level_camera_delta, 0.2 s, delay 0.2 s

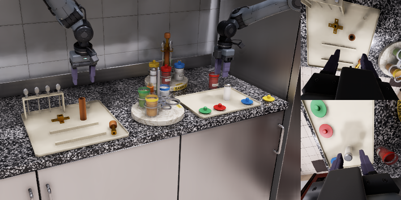R 340 541 1594, -4 100 -2, -47 0 88, 46. L -264 481 1327, -9 98 19, 90 0 44, 59. Base. Camera 1522, 0 39 92, 100 -1 0

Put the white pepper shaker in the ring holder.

R537520500502503496500 L500500500500500500500 B500500500
